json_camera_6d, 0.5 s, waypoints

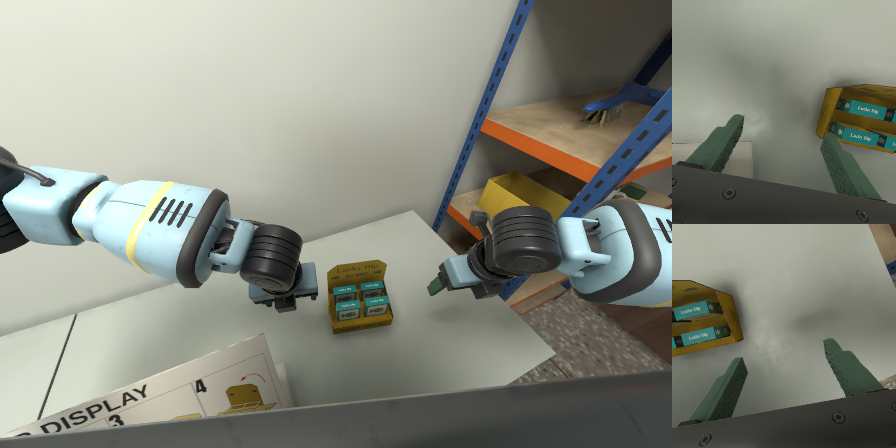R 243 129 502, -3 52 86, 99 -11 11, 80. L -93 153 505, -4 52 85, 99 -12 12, 81. Base. Camera 632, 0 -72 -69
{"right": {"position": [0.243, 0.129, 0.502], "rotation": [-0.154, -0.848, 0.507, 0.987, -0.114, 0.109], "gripper": 0.080}, "left": {"position": [-0.093, 0.153, 0.505], "rotation": [-0.160, -0.848, 0.505, 0.986, -0.117, 0.116], "gripper": 0.081}, "base": [0.000, 0.000, 0.000]}

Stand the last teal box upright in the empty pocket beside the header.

{"done": true}
